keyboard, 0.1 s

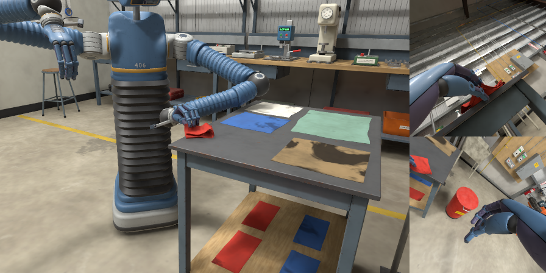R -429 131 928, 0 100 0, 60 0 -80, 30, tips 15 19 144, 23 64 142, 6 64 142, -10 65 138. L -46 329 1014, 47 34 -82, -17 94 29, 13, tips 15 -29 144, 23 -57 142, 6 -57 142, -10 -56 138. Camera 1141, 1 34 94, 100 -2 0

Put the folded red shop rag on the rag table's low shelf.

L> a1 f1 x8 thumb 0 -1 -1 index 0 2 0 middle 0 3 0
